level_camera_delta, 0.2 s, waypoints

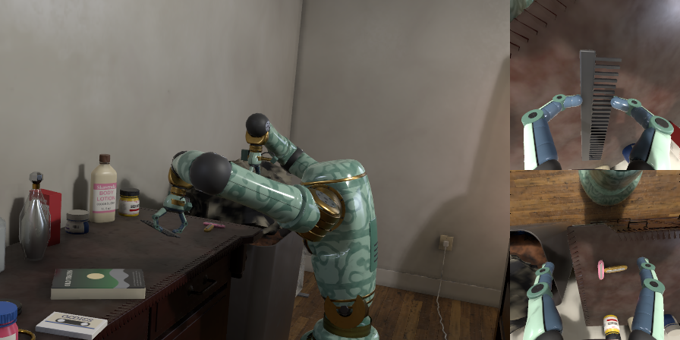R 22 321 1690, 0 100 0, -33 0 -94, 83, tips 0 -50 96, 0 49 97. L -178 405 1422, -17 98 -13, -82 -22 -53, 26, tips 0 20 85, 0 -17 85. Camera 457, 1 16 99, 100 -9 0

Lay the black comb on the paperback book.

R500500500500500500500 L490500457503476497485t500483486i500525481
